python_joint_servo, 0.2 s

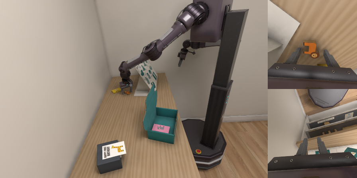R joints -33 17 -27 129 14 -77 -10, 294 -107 962, 23 11 -97, -44 90 0, 30. L joints 39 40 -52 42 -51 -13 44, 550 403 837, 22 -10 -97, 43 90 0, 71. Torso joints 920. Base. Camera -285 1129 1494, 62 -61 -50, -74 -66 -11
right.servo_j([-0.574, 0.291, -0.470, 2.253, 0.251, -1.347, -0.168])
right.gripper.move(0.030)
left.servo_j([0.685, 0.697, -0.903, 0.725, -0.882, -0.235, 0.760])
left.gripper.move(0.071)
torso.move(0.920)
base.move(0.000, 0.000, 0.000)

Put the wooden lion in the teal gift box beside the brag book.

right.servo_j([-0.574, 0.290, -0.469, 2.253, 0.250, -1.347, -0.168])
left.servo_j([0.687, 0.693, -0.901, 0.717, -0.882, -0.237, 0.764])
left.gripper.move(0.045)
